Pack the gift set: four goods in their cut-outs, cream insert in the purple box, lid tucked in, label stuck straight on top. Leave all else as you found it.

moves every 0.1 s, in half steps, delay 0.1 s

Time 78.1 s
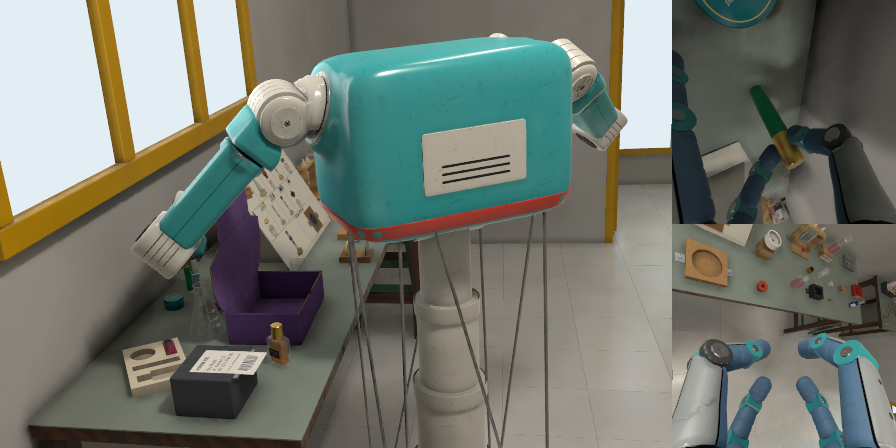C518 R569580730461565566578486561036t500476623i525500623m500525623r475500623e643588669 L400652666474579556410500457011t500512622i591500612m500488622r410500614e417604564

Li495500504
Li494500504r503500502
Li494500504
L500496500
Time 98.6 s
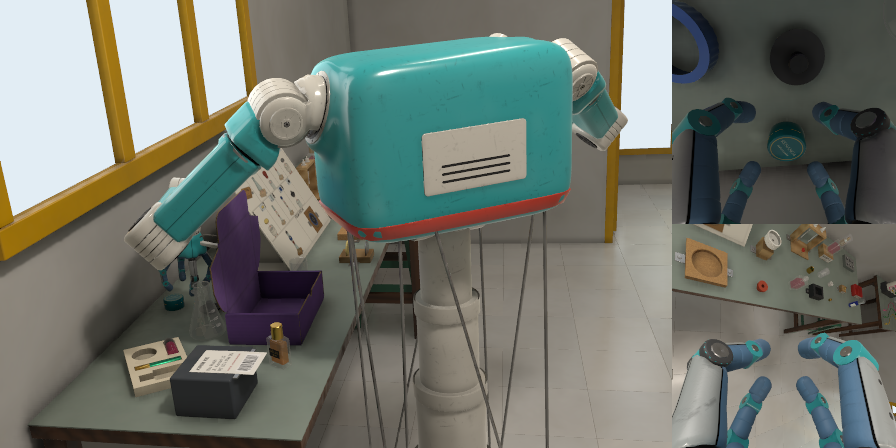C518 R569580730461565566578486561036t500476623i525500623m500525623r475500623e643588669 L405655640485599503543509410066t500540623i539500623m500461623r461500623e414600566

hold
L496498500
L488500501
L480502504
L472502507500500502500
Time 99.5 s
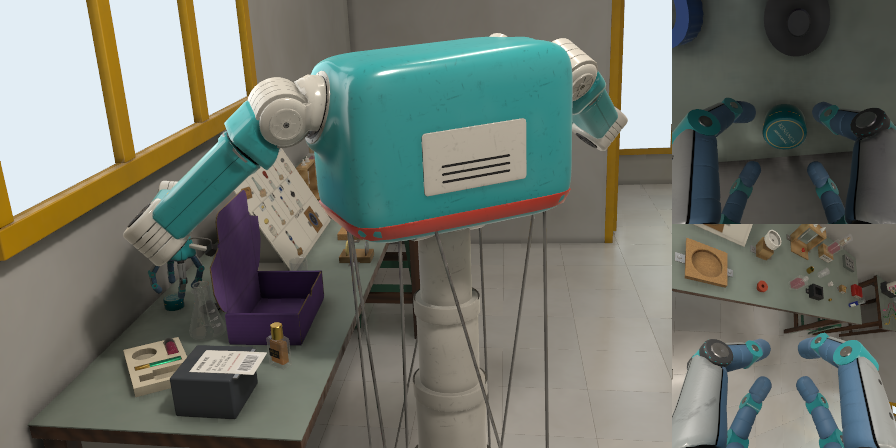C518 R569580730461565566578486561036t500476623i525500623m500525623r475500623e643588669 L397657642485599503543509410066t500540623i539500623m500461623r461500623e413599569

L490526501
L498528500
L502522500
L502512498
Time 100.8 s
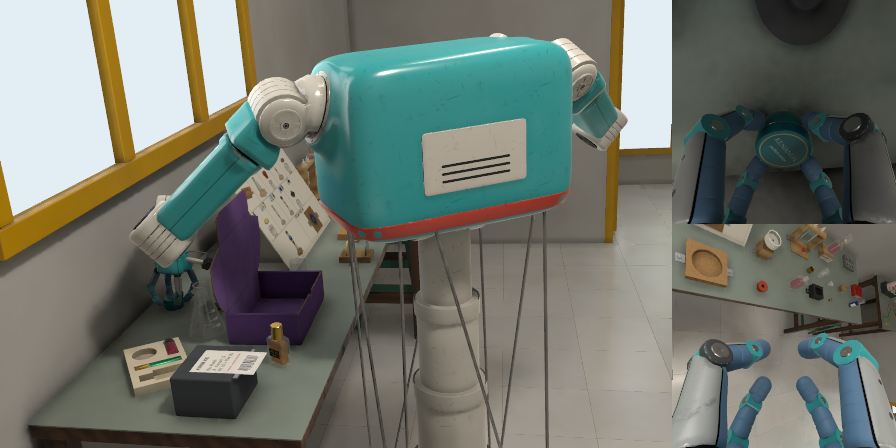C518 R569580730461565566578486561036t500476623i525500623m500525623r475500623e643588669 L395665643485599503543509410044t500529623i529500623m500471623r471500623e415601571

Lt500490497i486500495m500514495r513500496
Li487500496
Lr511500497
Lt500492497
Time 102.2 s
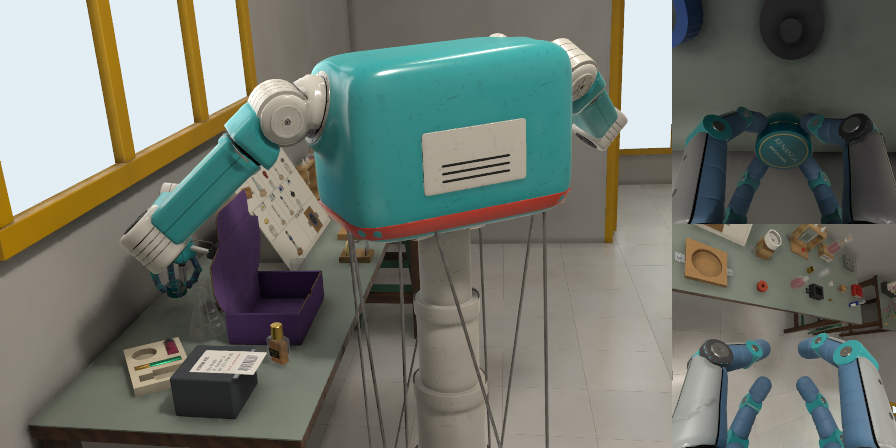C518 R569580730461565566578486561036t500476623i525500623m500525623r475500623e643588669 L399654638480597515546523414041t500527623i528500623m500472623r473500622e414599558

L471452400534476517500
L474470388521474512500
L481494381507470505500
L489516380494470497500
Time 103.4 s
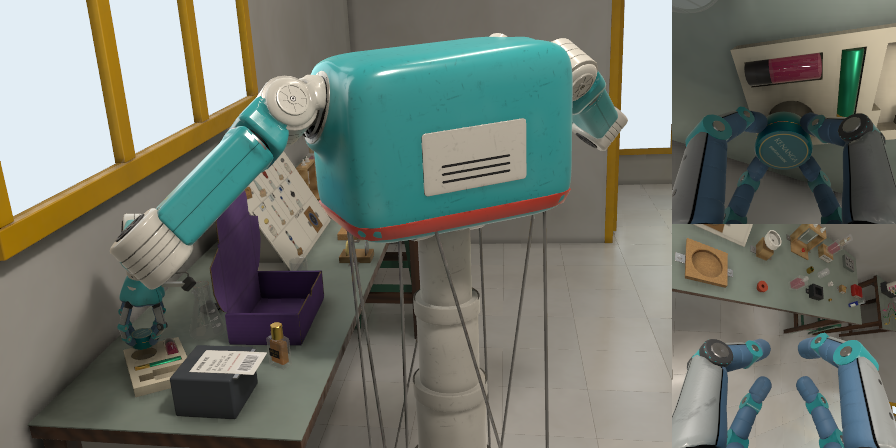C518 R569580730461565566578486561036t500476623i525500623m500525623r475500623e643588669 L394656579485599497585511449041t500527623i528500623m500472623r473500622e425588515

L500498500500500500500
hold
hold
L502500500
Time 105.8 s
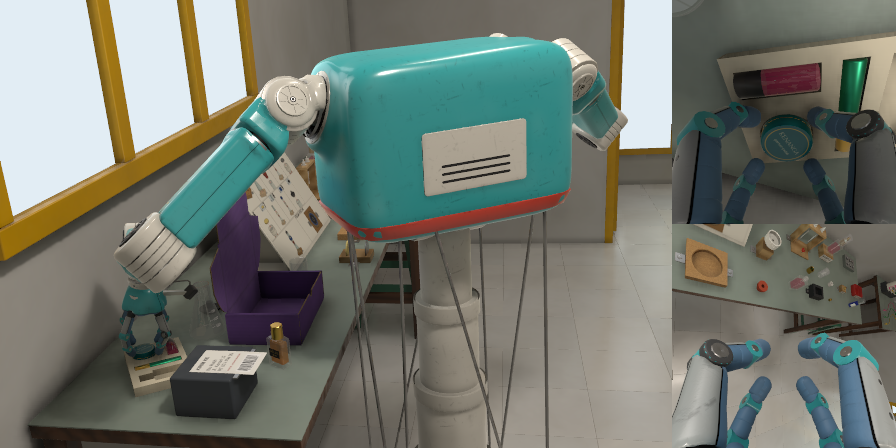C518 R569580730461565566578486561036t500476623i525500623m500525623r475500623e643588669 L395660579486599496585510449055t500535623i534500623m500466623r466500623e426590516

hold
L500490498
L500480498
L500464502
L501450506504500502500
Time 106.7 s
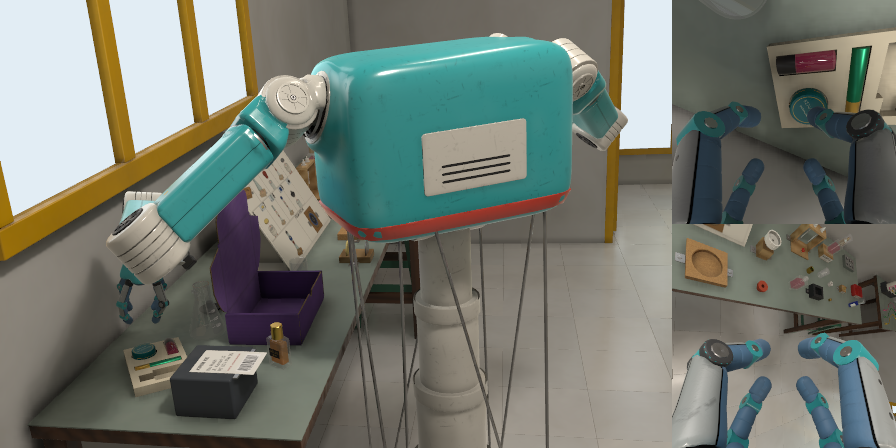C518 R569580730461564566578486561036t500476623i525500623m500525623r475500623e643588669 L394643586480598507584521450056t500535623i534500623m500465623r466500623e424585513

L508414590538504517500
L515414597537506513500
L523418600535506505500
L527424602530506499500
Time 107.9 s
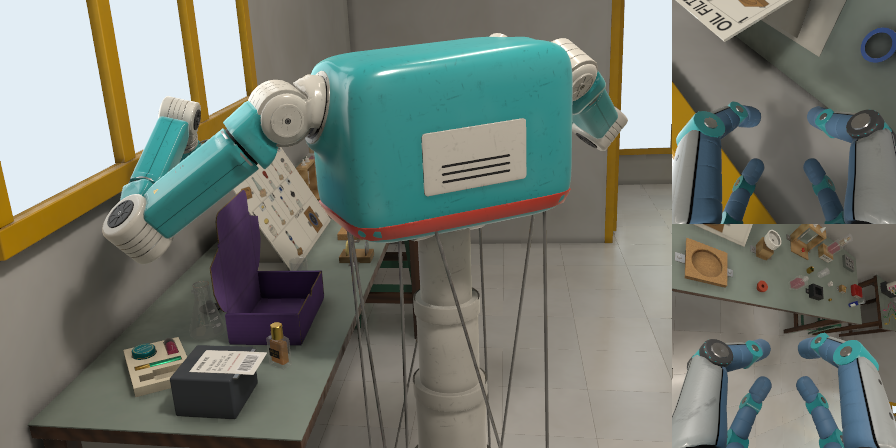C518 R569580730461565566578486561036t500476623i525500623m500525623r475500623e643588669 L412597651485576563580548463056t500535623i534500623m500465623r466500623e409593556

L547432598519506492500
L552436590517506492500
L557448573514504495500
L557462553508502499500
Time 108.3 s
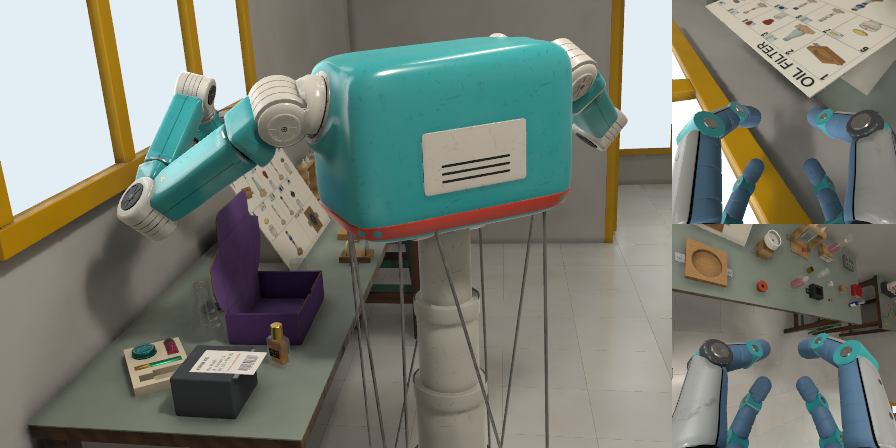C518 R569580730461565566578486561036t500476623i525500623m500525623r475500623e643588669 L423582675493566574582547466056t500535623i534500623m500465623r466500623e409591579

L547478530504502500500
L533488513
L518494502
hold
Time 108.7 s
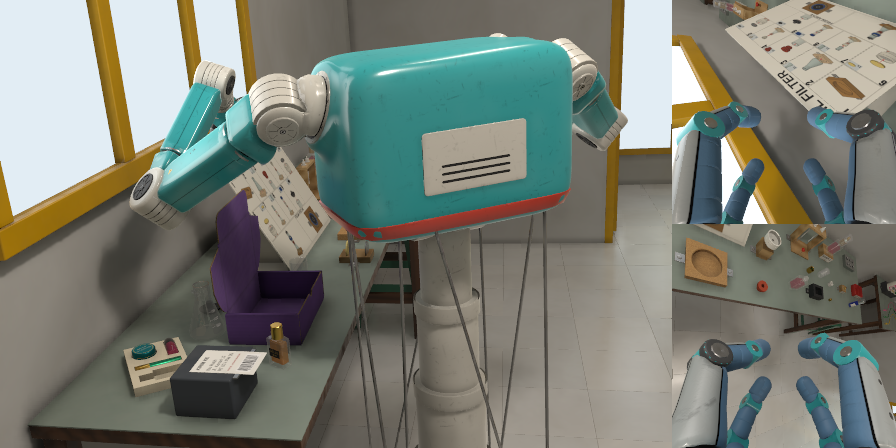C518 R569580730461565566578486561036t500476623i525500623m500525623r475500623e643588669 L432578681494564576581548467056t500535623i534500623m500465623r466500623e412590591

hold
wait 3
L500498496
hold
hold
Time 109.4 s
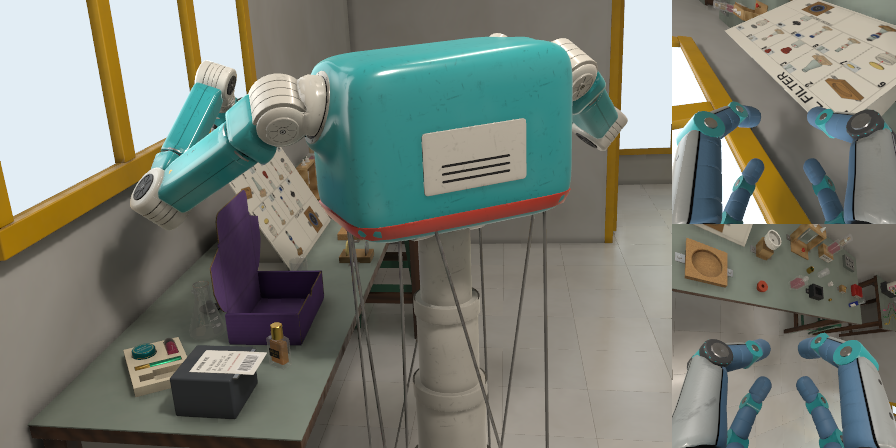C518 R569580730461565566578486561036t500476623i525500623m500525623r475500623e643588669 L433578681494564576581548467056t500535623i534500623m500465623r466500623e412590591

hold
Lt500502501i504500501m500498501r496500501
Lt500511503i516500502m500489503r484500503
Lt500524503i540500498m500476503r462500499
Lt500529501i551500489m500468500r450500490
Lt500525498i539500489m500473497r459500486
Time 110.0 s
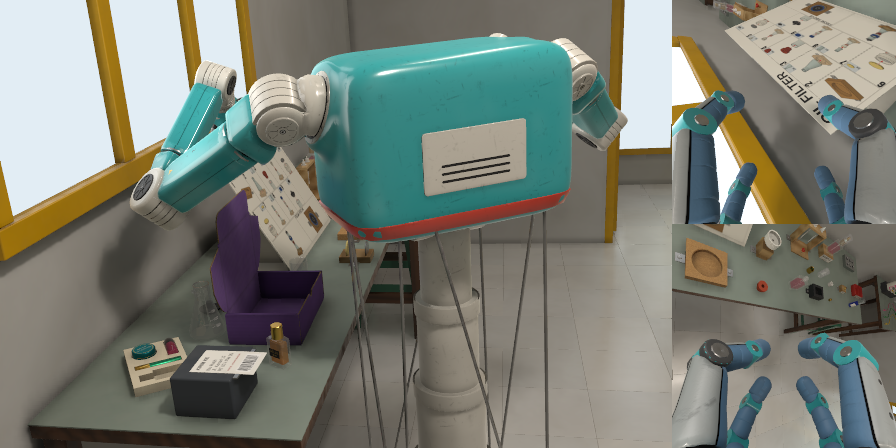C518 R569580730461565566578486561036t500476623i525500623m500525623r475500623e643588669 L432578681494564576581548467089t500552626i560500625m500449626r441500625e412590591

Lt500516497i523500489r478500489
Li513500491r489500492
Li506500495m500497499r493500495
hold
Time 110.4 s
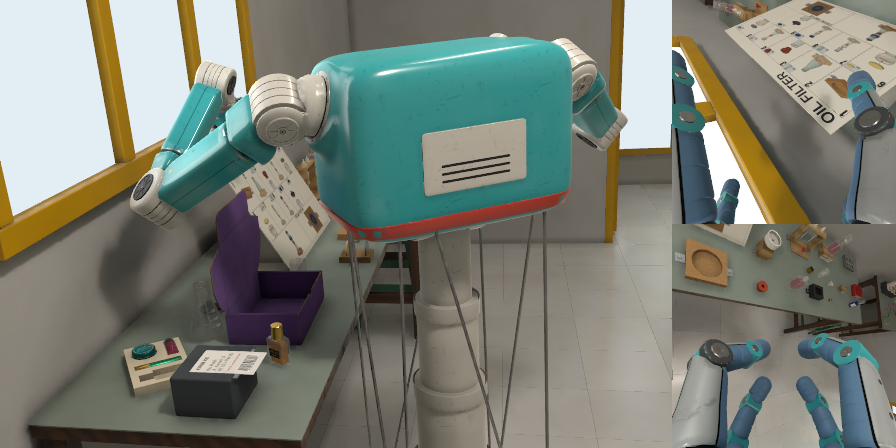C518 R569580730461565566578486561036t500476623i525500623m500525623r475500623e643588669 L433578681494564576581548467126t500572624i593500612m500429623r409500612e412590591

Li503500497r497500498 B497500500
Li502500498r498500498 B488500500
B476500500
B464500500
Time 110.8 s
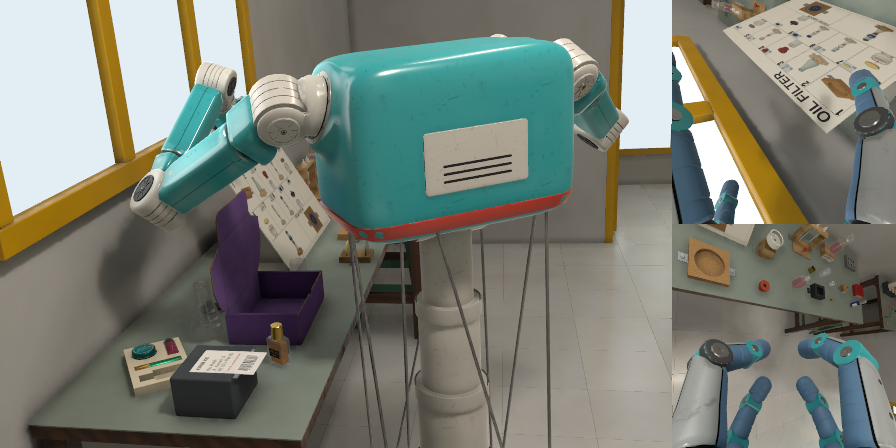C518 R569580728461565565578486561036t500476623i525500623m500525623r475500623e643588667 L433579678494565576581547467126t500573623i596500609m500428623r405500609e412590588

B453500499
B445500499
B440500500
B438500500
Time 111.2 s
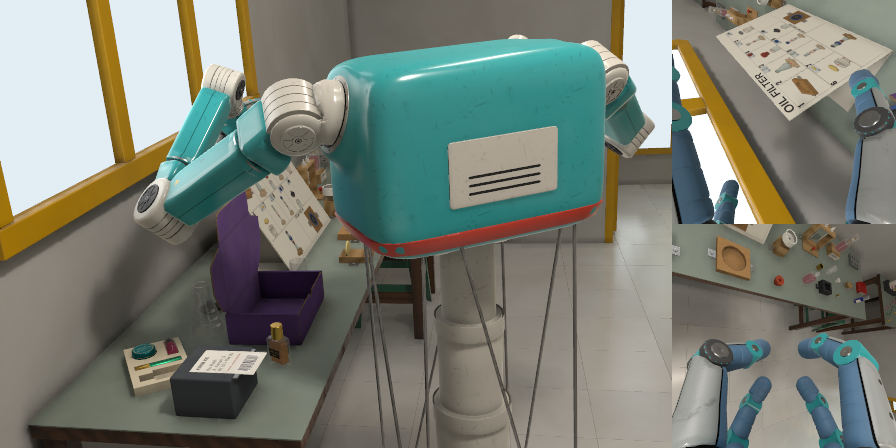C518 R577580707461565565578486561036t500476623i525500623m500525623r475500623e650588649 L440578657493564576581548467126t500573623i596500608m500428623r404500608e419590570

B438500500
B442500501
B448500501
B458500501
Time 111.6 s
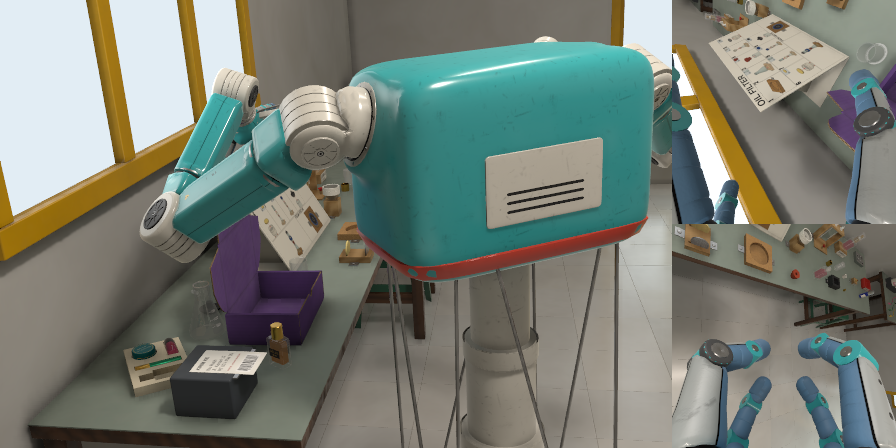C518 R586579682460564566578486561036t500476623i525500623m500525623r475500623e659588624 L449578632493564576581548467126t500573623i596500608m500428623r404500608e428590545

B469500502
B483500502
hold
hold
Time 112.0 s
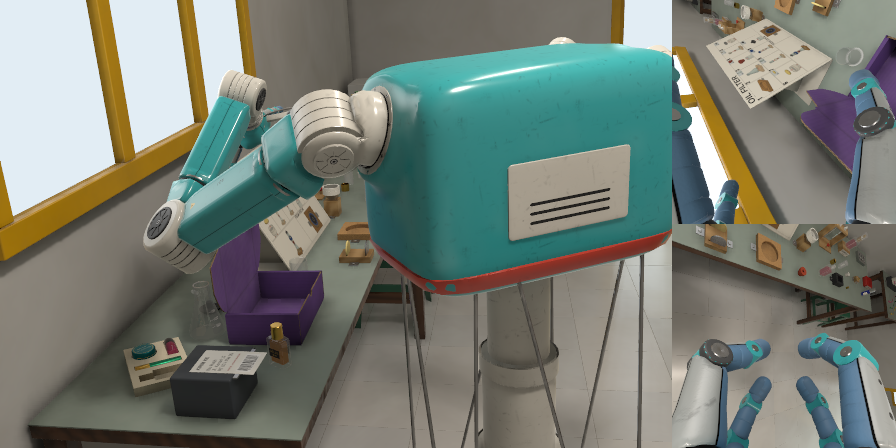C518 R589579672460564566578486561036t500476623i525500623m500525623r475500623e663588612 L453578622493564576581548467126t500573623i596500608m500428623r404500608e432590533

hold
hold
hold
hold
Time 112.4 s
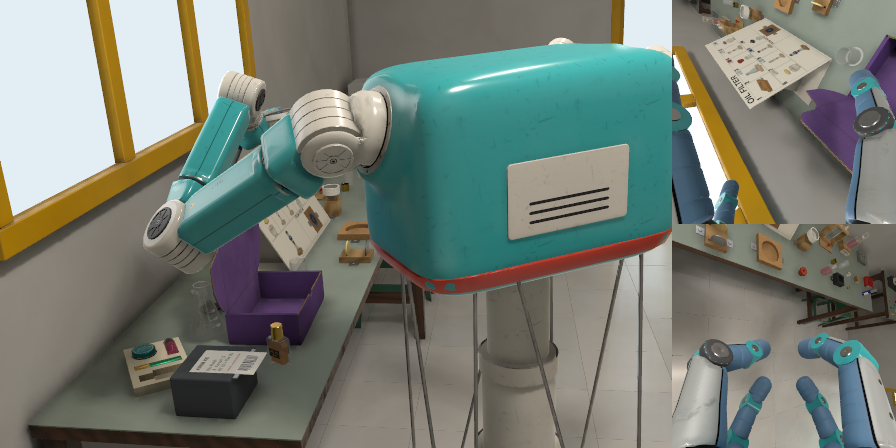C518 R589580672460564565578486561036t500476623i525500623m500525623r475500623e663588611 L453578622493564576582548467126t500573623i596500608m500428623r404500608e432590532

hold
L512492495 B500500500
L527486489t500496500m500505500
L551482485t500488500m500512500
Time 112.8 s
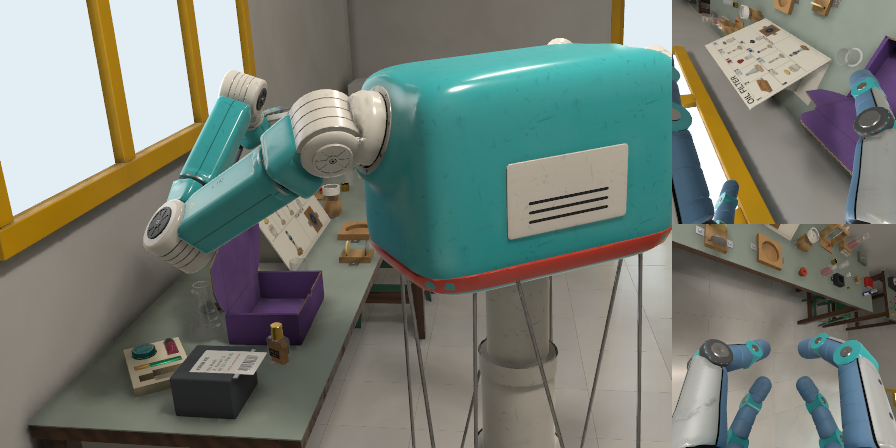C518 R589580673460565565578486561036t500476623i525500623m500525623r475500623e663588612 L454577621493564576582547467126t500573623i596500608m500428623r404500608e433590532

L571484486m500512500
R502498500 L591492488t500490499m500511499
L603508489t500493500m500511500
L602532493t500494500m500512500
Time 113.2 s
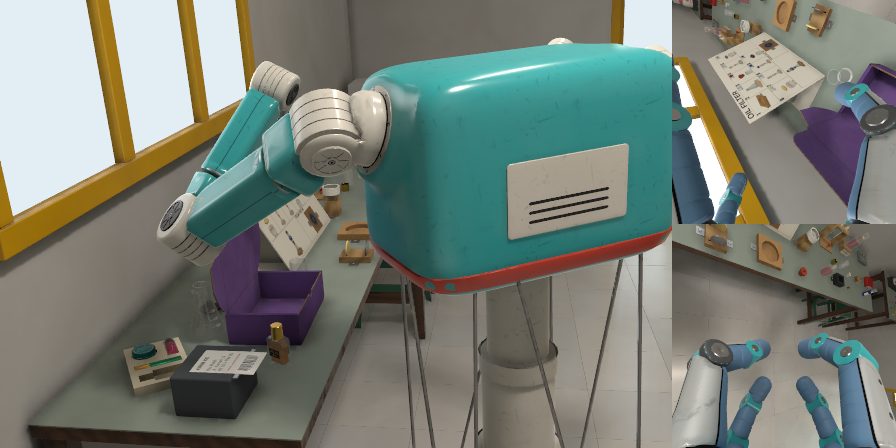C518 R589580672460565565578486561036t500476623i525500623m500525623r475500623e663588612 L471575619493564576582548467103t500559623i596500608m500443623r404500608e436590540

L590558498498502500500t500495500m500512500
L566582498496502498500t500494500m500512500
L546596494491504495500t500493500m500512500e523546468
L521604484487506493500t500492500m500512500e507542443
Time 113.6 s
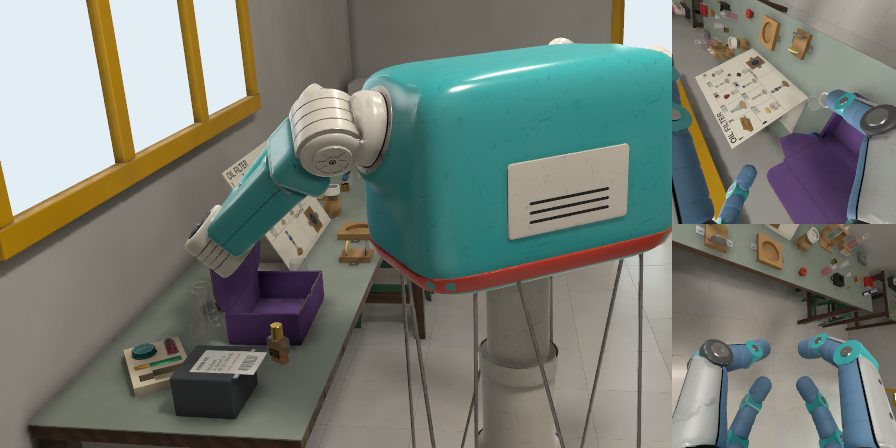C518 R589580673460565565578486561036t500476623i525500623m500525623r475500623e663588612 L488590618494566575582546466082t500552623i596500608m500456623r404500608e445597544

L496606474485508493500t500492500m500512500e493536424
L474602460486508495500t500492500m500511500e482526407
L461592445484508499500t500490500m500505500e473514402
L452582434484506503500t500488500m500504500e469500400
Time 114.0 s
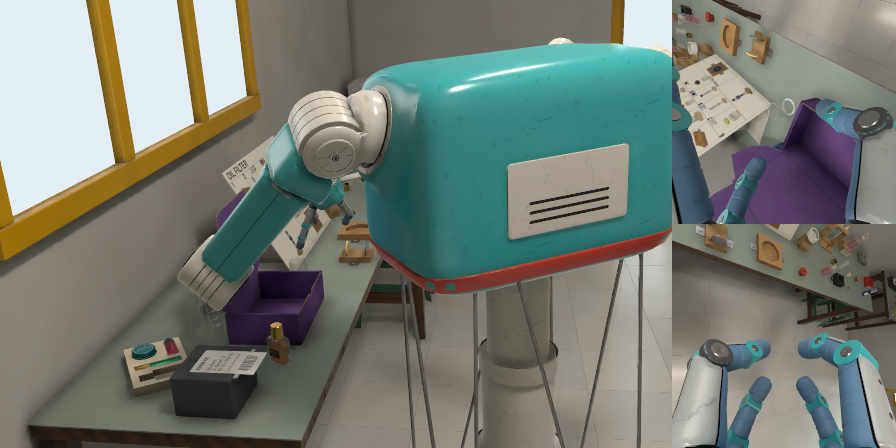C518 R589580672460565565578486561036t500476623i525500623m500525623r475500623e663588612 L486613611501574567581539457059t500542624i596500608m500470623r404500608e445605529

L445572425485504507500t500488500
L444560417479502512500t500497499i499500501m500507499r500500501
L446550413471502515500t500497500i500500501m500501500
L452540414463502513500t500497500
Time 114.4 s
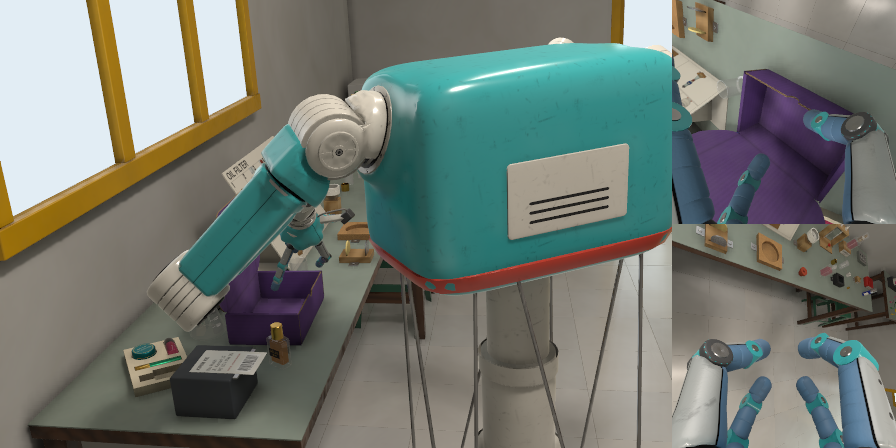C518 R589580672460565565578486561036t500476623i525500623m500525623r475500623e663588612 L475629594497583556577537449044t500531623i596500609m500474623r404500608e438603508

L456534418453502512500
L463528425445502509500
L470522434438500508500i501500499
L477516446442500505500i502500498e484478542
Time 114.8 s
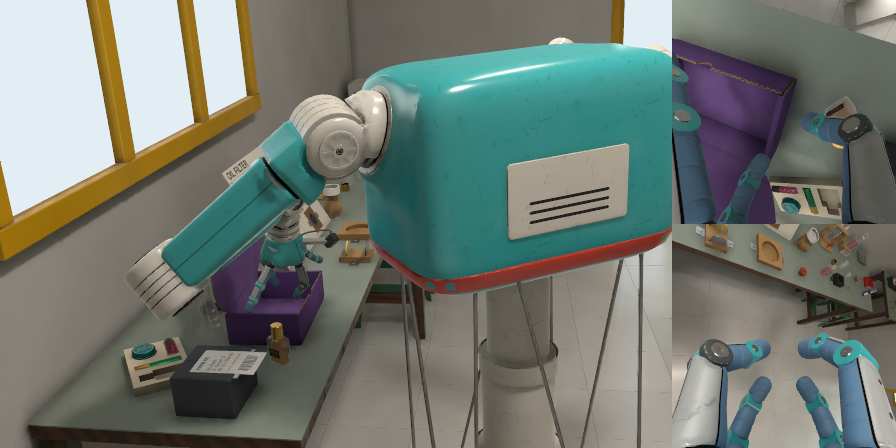C518 R589580672460565565578486561036t500476623i525500623m500525623r475500623e663588612 L465636576491597523574522436041t500528623i595500610m500473623r404500609e432596503

L484510459452500502500e478468542
L489506471466500499500e481470532
L494502482480500500500e490480521
L499500490490500499500
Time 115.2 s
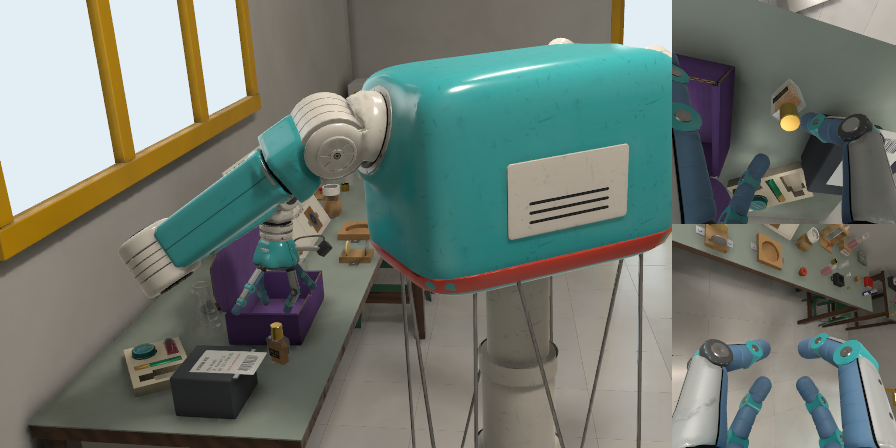C518 R589580672460565565578486561036t500476623i525500623m500525623r475500623e663588612 L462639567489599491573502432041t500528623i595500610m500473623r404500609e428591511

hold
L500498498500500500500
hold
hold
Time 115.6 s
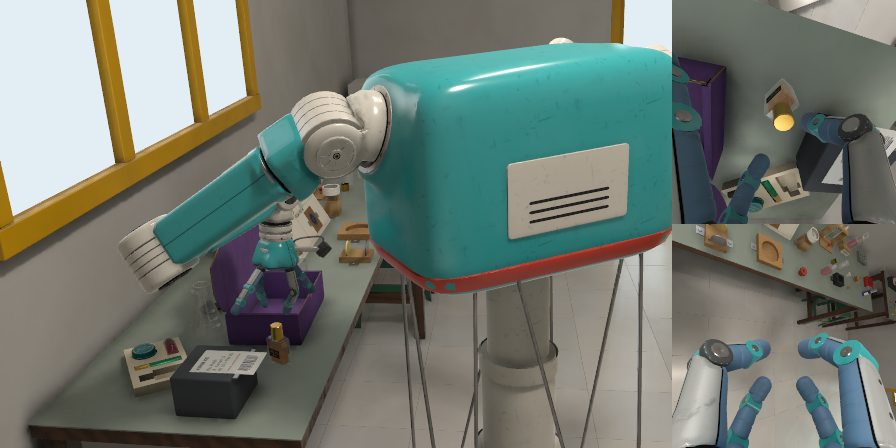C518 R589580672460565565578486561036t500476623i525500623m500525623r475500623e663588611 L462639567489599489573500432041t500528623i595500610m500473623r404500609e428589513

R500498498 L500502498500498500500e496496500
L500508498e494492503
L500516498500498500500e494488503
R500496500 L500522498500496500500e498496498
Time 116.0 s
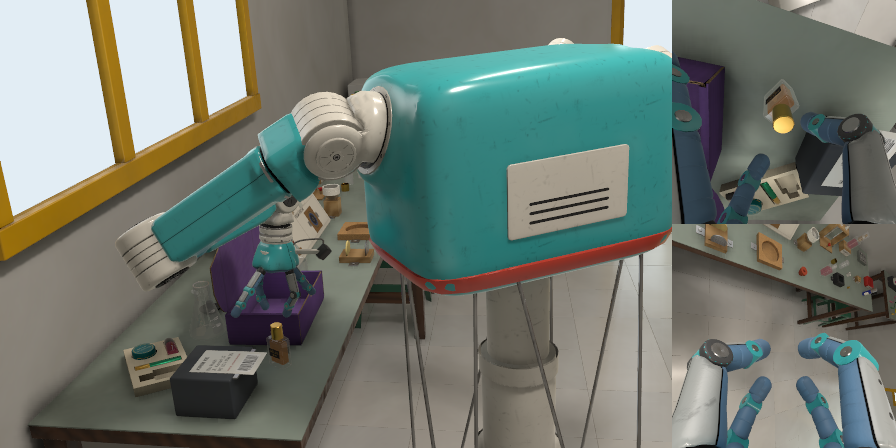C518 R589580672460565565578486561036t500476623i525500623m500525623r475500623e663588611 L462641566489599488574500433041t500528623i595500610m500473623r404500609e427589513

L498528498500494500500
L500532496500494500500
L498530496502494502500
L498526496
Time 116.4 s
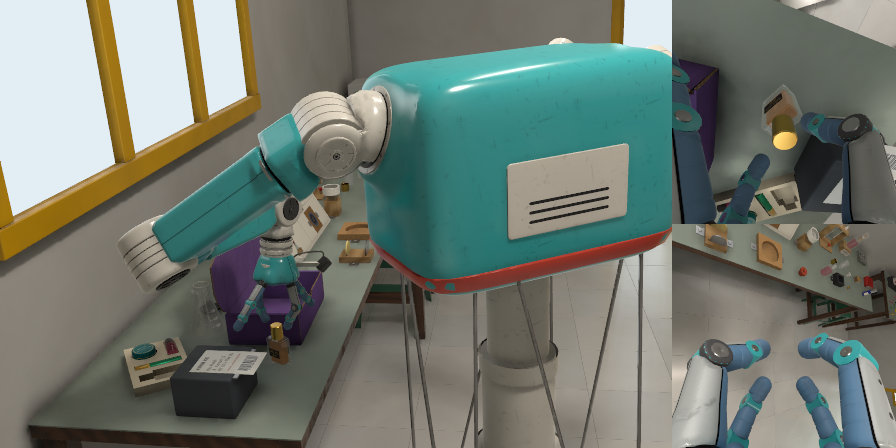C518 R589580672460565565578486561036t500476623i525500623m500525623r475500623e663588611 L461647566490599488577500436041t500528623i595500610m500473623r404500609e427589512

L500518498500498500500
L500510498500498500500
L500504500
hold
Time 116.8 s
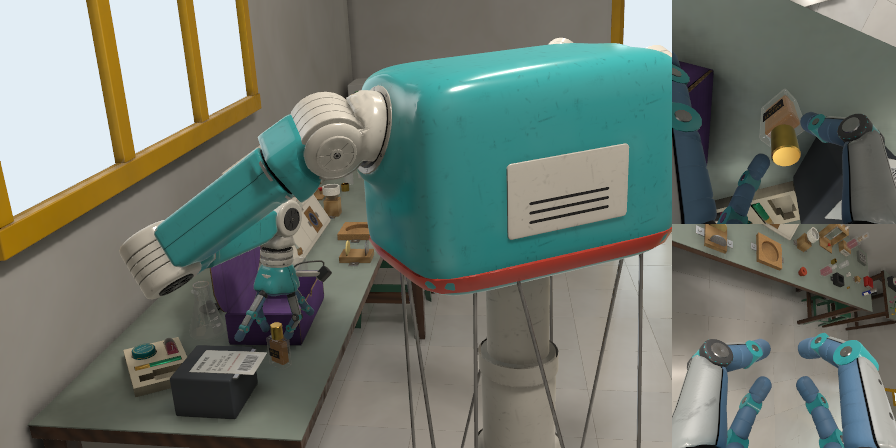C518 R589580672460565565578486561036t500476623i525500623m500525623r475500623e663588611 L461651566489599488578501437041t500528623i595500610m500473623r404500609e428591511

hold
Lt500495500m500504500
Lt500487500m500512500
Lt500487500m500512500
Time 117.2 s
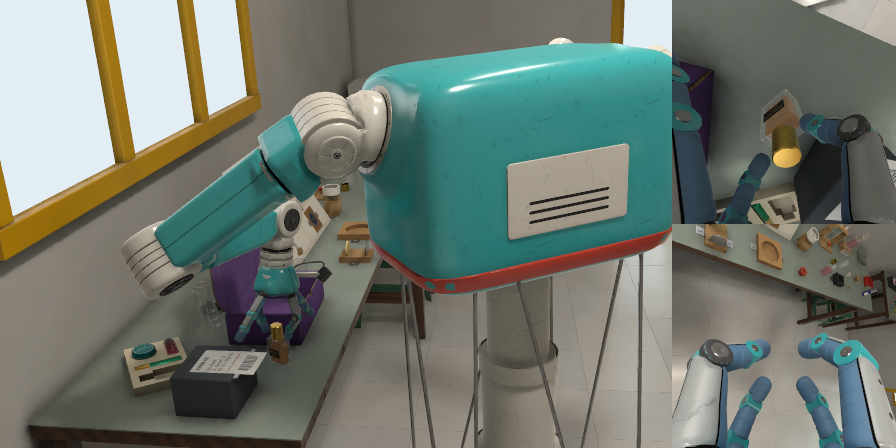C518 R589580672460565565578486561036t500476623i525500623m500525623r475500623e663588611 L461651566489599488578501437037t500525623i595500610m500474623r404500609e429591511

Lt500495499m500505499
Lt500494497i501500499m500510496r501500501
Lt500488493i498500501m500518490r503500503
Lt500481489i496500503m500526483r505500504
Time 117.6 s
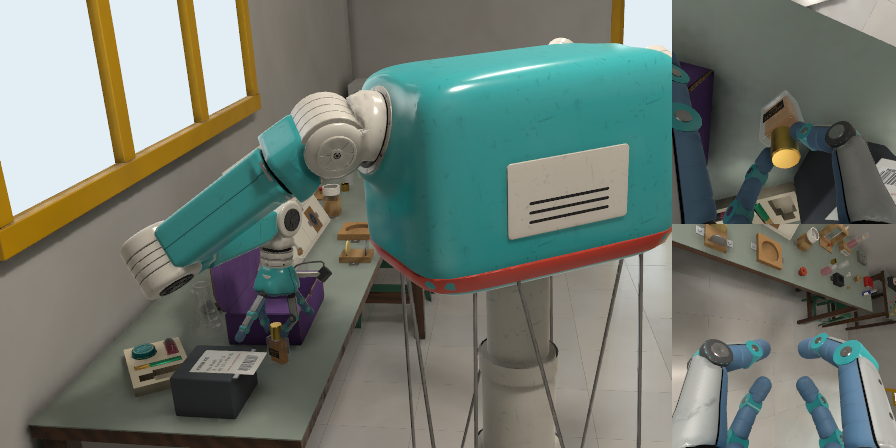C518 R589580672460565565578486561036t500476623i525500623m500525623r475500623e663588611 L461651566489599488578501437019t500516623i594500610m500484622r404500609e429591511

Li495500504m500525484r506500505
Lt500482489i496500503r505500504
Li497500502r505500504
Lr505500504
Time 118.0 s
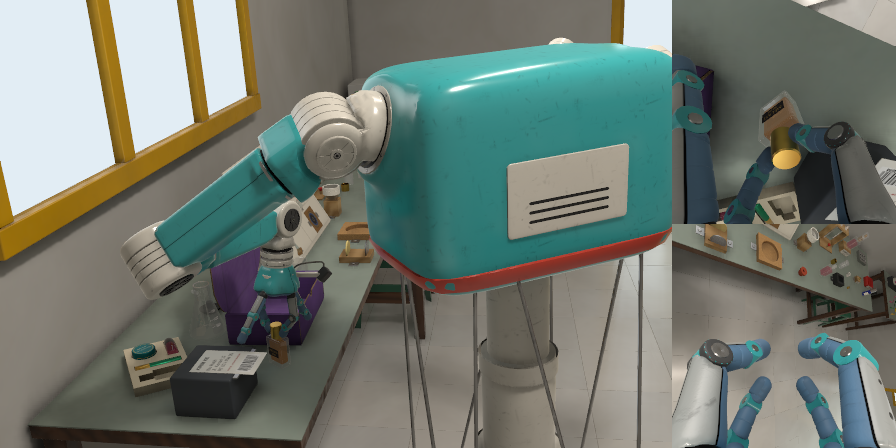C518 R589580672460565565578486561036t500476623i525500623m500525623r475500623e663588611 L461651566489599488578501437016t500514622i586500617m500485622r410500614e429591511

hold
hold
L500490498
L500480498
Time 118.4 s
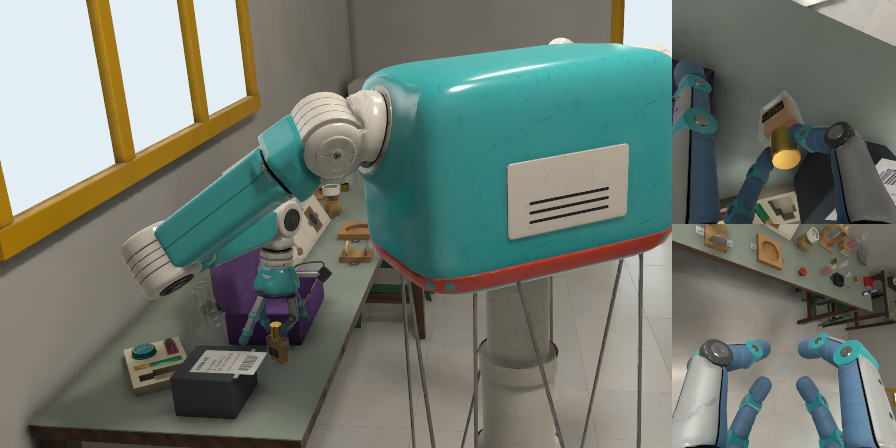C518 R589580672460565565578486561036t500476623i525500623m500525623r475500623e663588611 L461651566489599488578501437016t500514622i583500619m500485622r414500617e429591511

L496466498
L486456497
L463446495502502498500
L441440493503506494500
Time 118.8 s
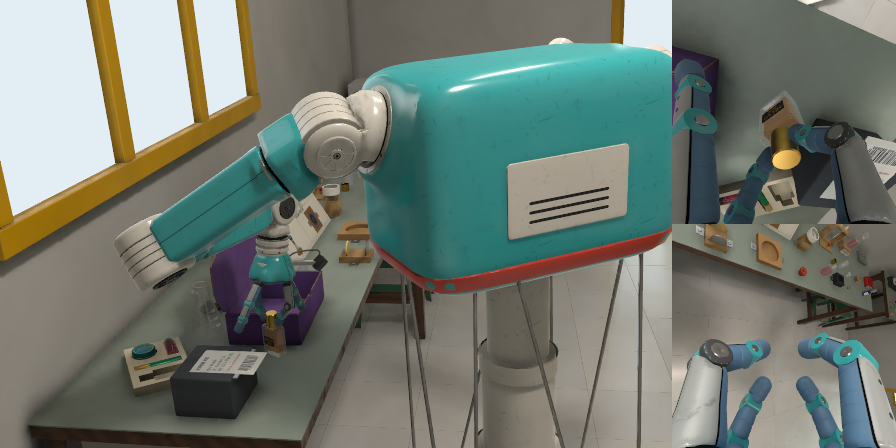C518 R589580672460565565578486561036t500476623i525500623m500525623r475500623e663588611 L459644565490599488578501437016t500514622i583500619m500485622r415500617e427588511

L416442486507512487500
L396448479510516481500
L381456477514522477500
L377466477518528472500
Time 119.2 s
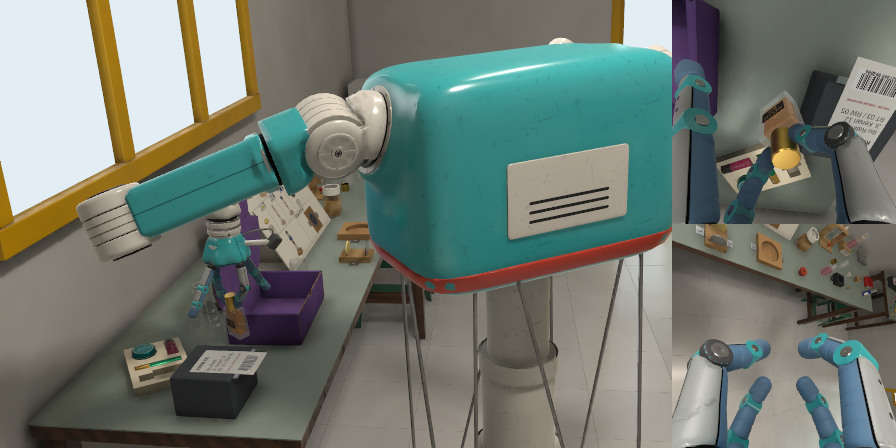C518 R589580672460565565578486561036t500476623i525500623m500525623r475500623e663588611 L439633563500600495571496430016t500514622i583500619m500485622r415500617e420572499

L380488481520530472500
L386512484520528474500
L406536484518524476500
L430548486516520480500
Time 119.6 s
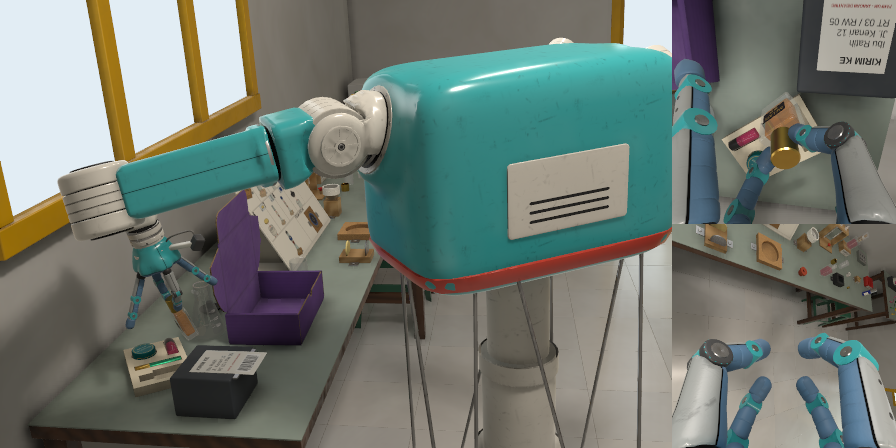C518 R589580672460565565578486561036t500476623i525500623m500525623r475500623e663588611 L415633559522597506555493416016t500514622i583500619m500485622r415500617e419561488

L459544490511514489500
L479532494506510495500
L494514497
L500502498
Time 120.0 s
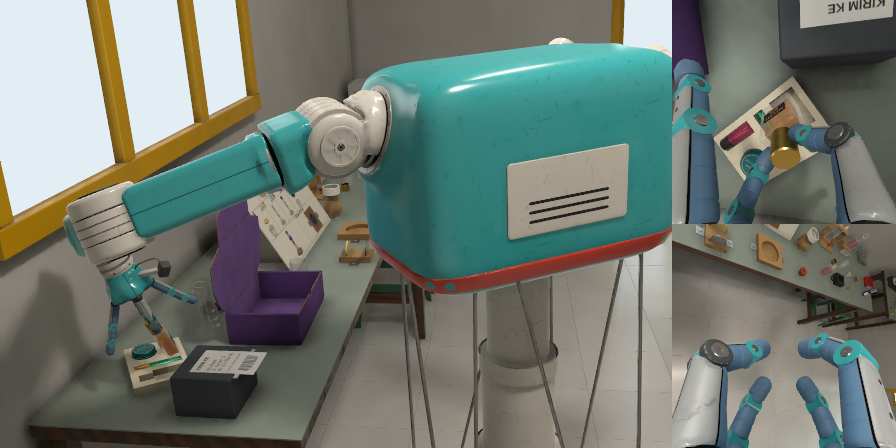C518 R589580672460565565578486561036t500476623i525500623m500525623r475500623e663588611 L407642557531595511546495411016t500514622i583500619m500485622r415500617e420569489

L500496498500500500500
hold
hold
L502498500
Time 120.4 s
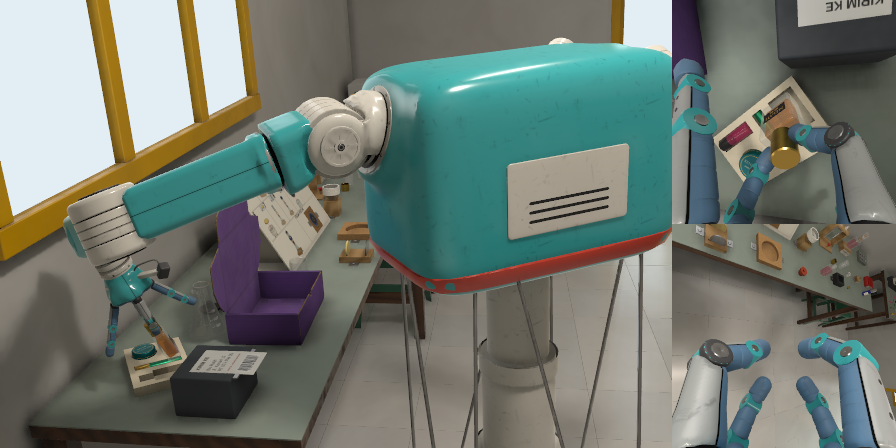C518 R589580672460565565578486561036t500476623i525500623m500525623r475500623e663588611 L407642557531595511546495411016t500514622i583500619m500485622r415500617e421569489

hold
L502498500
L502496502
hold
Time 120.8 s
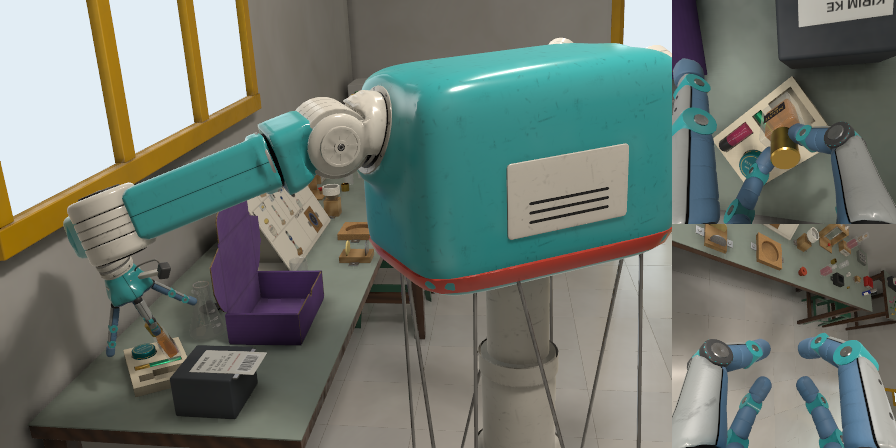C518 R589580672460565565578486561036t500476623i525500623m500525623r475500623e663588611 L407642557531595510546495411016t500514622i583500619m500485622r415500617e421569489

hold
hold
L502502496504500500500
L501508492510502501500
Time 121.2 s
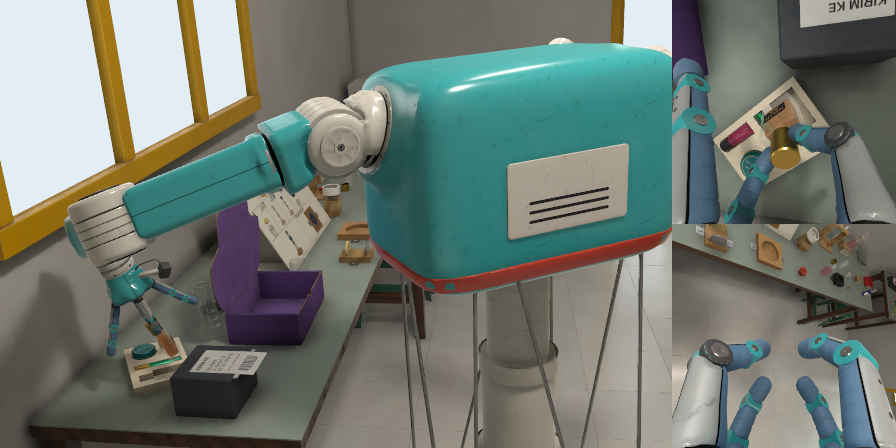C518 R589580672460565565578486561036t500476623i525500623m500525623r475500623e663588611 L407642557531595511546495411016t500514622i583500619m500485622r415500617e421569490

L503518486518502504500
L503522484525502506500
L503520486520502504500
L501516490514502503500
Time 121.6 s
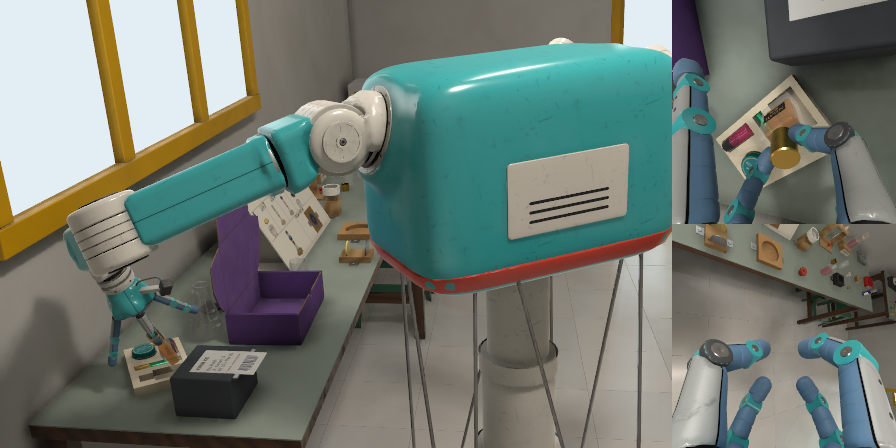C518 R589580672460565565578486561036t500476623i525500623m500525623r475500623e663588611 L408646555529593523544509411016t500514622i583500619m500485622r415500617e422570483

L502512496
L502506498
L502500496
L501500494
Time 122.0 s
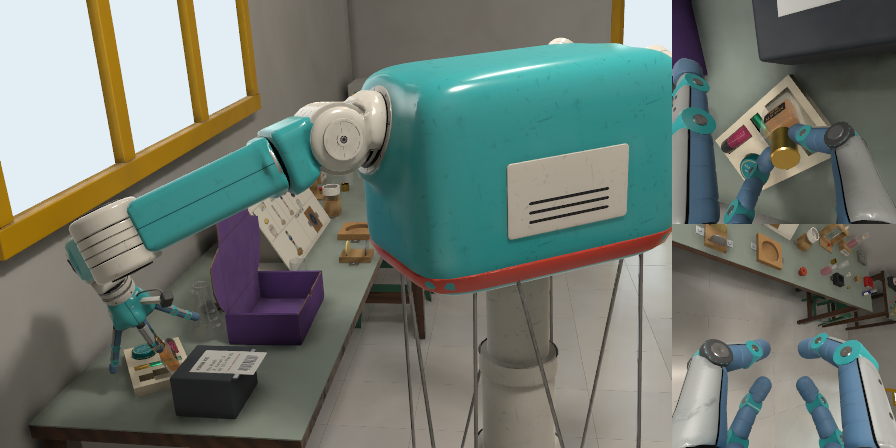C518 R589580672460565565578486561036t500476623i525500623m500525623r475500623e663588611 L408649554528592527544513411016t500514622i583500619m500485622r415500617e424572480

L500500498496500498500
L498500504489500495500
L497502510483500493500
L495504512479500492500
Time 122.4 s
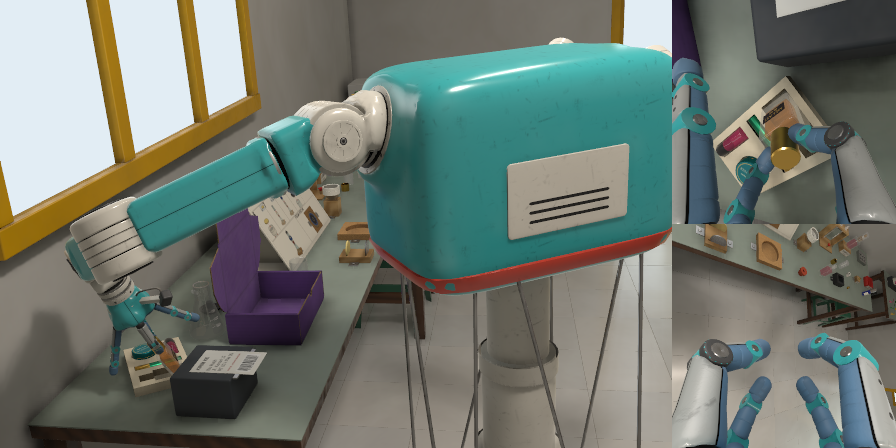C518 R589580672460565565578486561036t500476623i525500623m500525623r475500623e663588611 L408649554530593523544507410016t500514622i584500618m500485622r415500617e424573482

L495506511484500495500
L497508506488500501500
L496508500491500509500
L492506497491500515500
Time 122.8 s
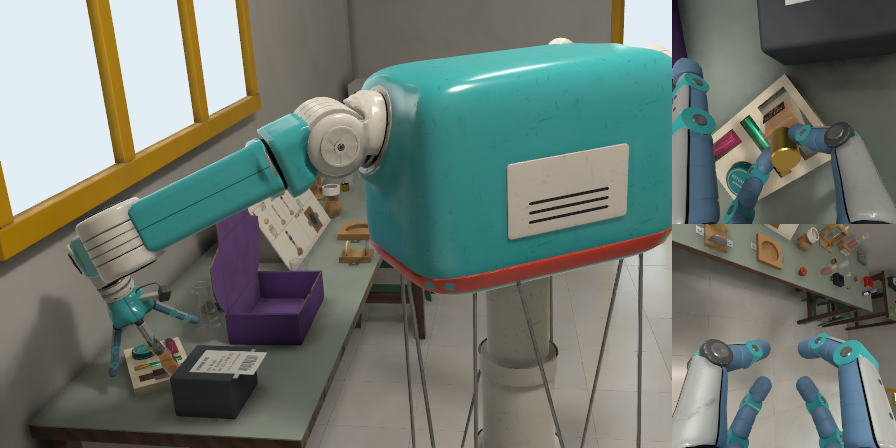C518 R589580672460565565578486561036t500476623i525500623m500525623r475500623e663588611 L407651556531594512544497410016t500514622i584500618m500485622r415500617e422575490

L491508495492500521500
L491508495492500525500
L491508493490500525500
L491510493490500525500
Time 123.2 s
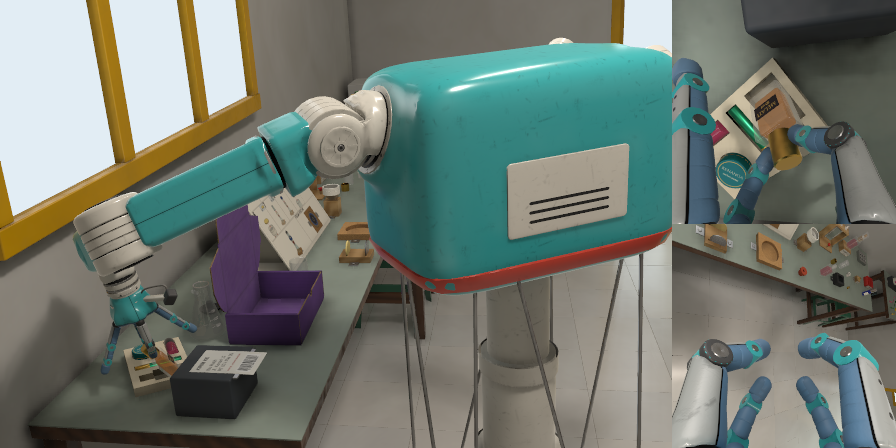C518 R589580672460565565578486561036t500476623i525500623m500525623r475500623e663588611 L404653556518598507544498410016t500514621i584500618m500484622r415500617e422574491

L493510493490500525500
L493510493490500525500
L493512495490500525500
L494512497492500523500
